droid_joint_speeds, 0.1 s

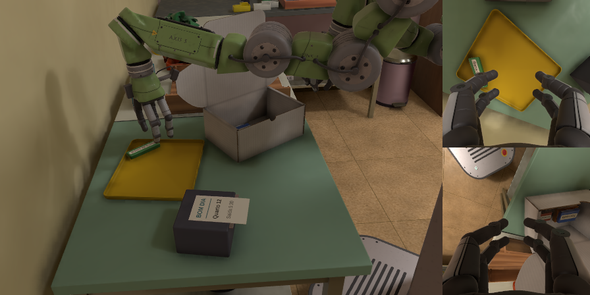R joints -46 -52 78 100 115 144 98, 315 2 142, 27 10 -96, 36 91 20, 25, tips 18 -20 146, 18 21 147, -18 21 147, -18 -21 146. L joints 24 25 59 20 54 -141 8, 556 415 122, -10 -3 -99, -92 38 8, 62, tips 18 39 146, 18 -39 147, -18 -39 146, -18 39 147. Torso joints 683. Base. Camera -114 999 615, 53 -66 -54, -80 -60 -5

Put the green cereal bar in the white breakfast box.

[0.00, -0.01, 0.00, 0.01, 0.00, 0.00, 0.00, 0.80, 0.000, 0.000, 0.000, 0.000, 0.000, 0.000, 0.000, 0.000, 0.000, 0.000, 0.000, 0.000, -0.21, 0.89, -1.23, -0.06, -0.59, 0.95, -0.10, 0.51, 0.000, 0.000, 0.000, 0.000, 0.000, 0.000, 0.000, 0.000, 0.000, 0.000, 0.000, 0.000, -0.001, 0.000, 0.000, 0.00]
